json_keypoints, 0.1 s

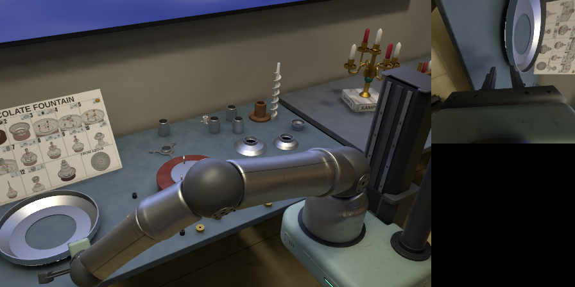R 607 -297 61, 0 -77 -64, 0 -64 77, 30. Base. Camera 653 477 874, -42 -73 -54, -87 50 1
{"arm": {"points": [607.2, -204.9, 137.7, 606.9, -281.0, 41.7, 606.8, -313.1, 80.1]}, "base": [0.0, 0.0, 0.000]}

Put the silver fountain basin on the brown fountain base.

{"arm": {"points": [604.2, -220.3, 141.7, 610.9, -296.2, 45.7, 613.8, -328.1, 84.1]}}
